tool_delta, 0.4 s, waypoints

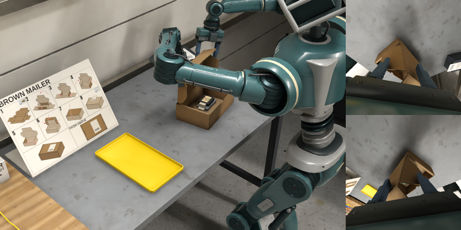R 132 915 1695, -15 97 -21, 94 20 27, 71. L 14 912 1520, 14 97 22, -14 -20 97, 71. Base. Camera 1120, -1 59 81, 100 1 0

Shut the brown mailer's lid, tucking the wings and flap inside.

R474520523512515495499 L464505521493508503499 B500500500
